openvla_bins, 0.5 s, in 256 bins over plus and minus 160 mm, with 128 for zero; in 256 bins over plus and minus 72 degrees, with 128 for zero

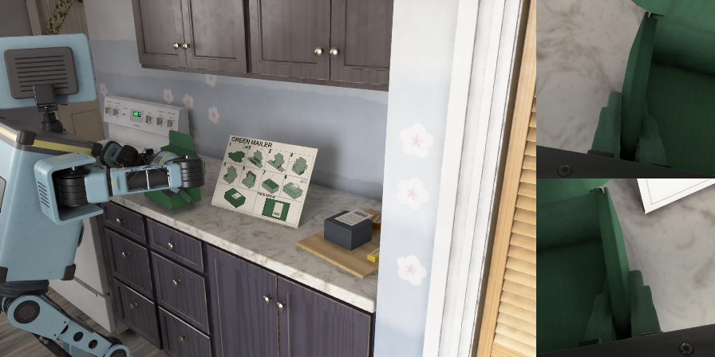R -327 80 1883, 49 58 66, 68 22 -70, 9. L -472 29 2034, 49 57 66, 68 22 -70, 9. Base. Camera 765, -3 -94 -35

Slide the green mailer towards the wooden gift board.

128 128 128 128 128 128 0 128 128 128 128 128 128 0 128 60 131
